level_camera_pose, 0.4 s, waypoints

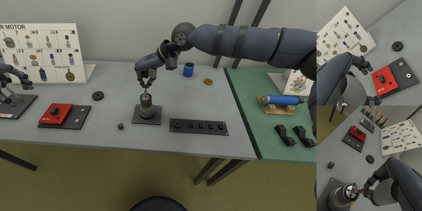R -50 357 404, -9 100 2, -98 -9 19, 0, tips 15 40 124, 17 53 126, 7 45 63, -10 42 56, -22 42 51. L -433 306 306, 1 100 0, 1 0 -100, 56, tips 15 -11 124, 24 -82 126, 7 -82 125, -10 -41 66, -21 -39 59. Base. Head 0 50. Camera 528, 0 76 64, 100 0 0
R488589351491600502402491519000t500500500i500500500m500500500r500500500l500500500 L392577326501600500501500400056t500500500i500500500m500500500r500500500l500500500 B500500500 E500500

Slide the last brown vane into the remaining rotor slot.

R488590351490599502402490520000t503510496i501489496
